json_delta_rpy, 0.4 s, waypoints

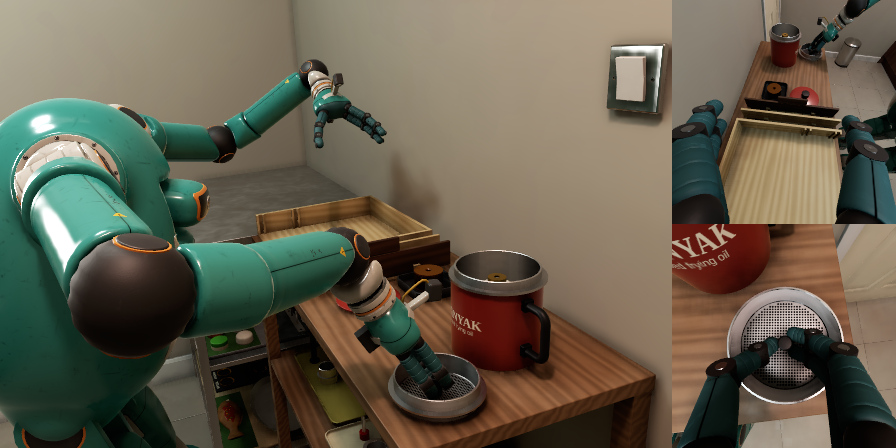R 457 -358 26, 51 -1 -86, 1 -100 2, 8, tips 0 -14 145, 12 11 147, -12 12 146. L 520 216 272, 12 -82 -56, -99 -16 2, 126, tips 0 75 145, 12 -74 147, -12 -74 147. Camera 188 -981 479, 22 93 -31, 96 -25 -7

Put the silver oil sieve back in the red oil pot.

{"right": {"position": {"x": 2.3, "y": 1.0, "z": 46.4}, "rotation": {"roll": 0.1, "pitch": 0.0, "yaw": 0.0}, "grip": 0.00, "thumb": {"thumb_x": 0.0, "thumb_y": 5.8, "thumb_z": -2.0}, "index": {"index_x": 0.0, "index_y": -6.0, "index_z": -2.0}, "middle": {"middle_x": 0.0, "middle_y": -4.0, "middle_z": -1.0}}, "left": {"position": {"x": 0.1, "y": -0.2, "z": 0.3}, "rotation": {"roll": 0.0, "pitch": 0.0, "yaw": 0.1}}}
